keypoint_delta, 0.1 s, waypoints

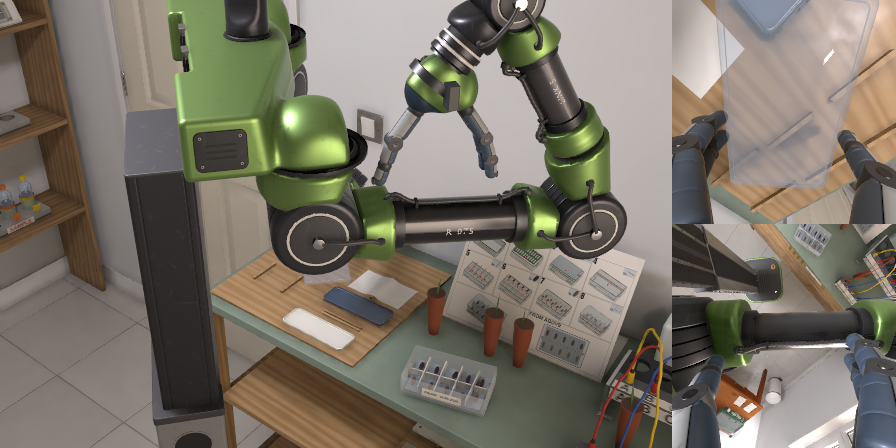R 128 483 895, 0 100 0, 98 0 21, 126, tips 0 -75 146, 12 74 147, -12 74 147. L -36 1210 1763, 1 100 0, -100 1 -9, 118, tips 0 68 146, 12 -67 147, -12 -67 147. Base. Camera 2128, 0 54 84, 100 0 0

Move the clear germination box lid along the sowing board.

R500500499 L402504482539498433455502564t500482504i500515503m500515503 B500500500
